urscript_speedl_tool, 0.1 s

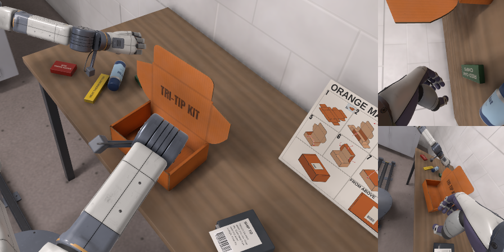R -37 669 508, 0 100 0, -8 0 100, 37, tips 15 21 124, 21 73 125, 4 73 125, -13 74 122, -28 76 109. L -143 841 1148, 23 60 76, -97 13 19, 25, tips 15 -27 124, 21 -66 126, 4 -67 125, -12 -68 122, -28 -69 109. Base. Camera 1798, 5 73 68, 100 -7 0

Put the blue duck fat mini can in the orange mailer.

speedl(in_tool([0.000, 0.000, 0.000, 0.00, 0.00, 0.00]), a=5) # right
rq_move(155) # right
set_thumb([0.000, 0.000, 0.000]) # right
set_index([0.000, 0.000, 0.000]) # right
set_middle([0.000, 0.000, 0.000]) # right
set_ring([0.000, 0.000, 0.000]) # right
set_little([0.000, 0.000, 0.000]) # right
speedl(in_tool([0.031, 0.065, 0.018, -0.23, 0.99, -0.06]), a=5) # left
rq_move(164) # left
set_thumb([0.000, 0.078, 0.000]) # left
set_index([0.001, -0.089, 0.002]) # left
set_middle([0.000, -0.079, 0.000]) # left
set_ring([0.000, -0.083, 0.004]) # left
set_little([0.001, -0.088, 0.000]) # left
set_base([0.000, 0.000, 0.00])
